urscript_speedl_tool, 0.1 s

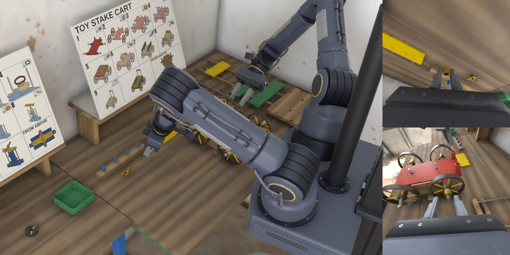R 228 1091 1482, -53 59 -61, -72 7 69, 37. L -73 1117 1228, -32 93 21, -25 13 -96, 19. Base. Camera 1967, 4 64 77, 100 -6 0

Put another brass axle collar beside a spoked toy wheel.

speedl(in_tool([-0.038, -0.058, -0.004, -0.28, -0.57, 1.00]), a=5) # right
rq_move(168) # right
speedl(in_tool([0.077, -0.037, -0.026, 0.22, 0.82, -0.92]), a=5) # left
rq_move(254) # left
set_base([0.000, 0.000, 0.00])
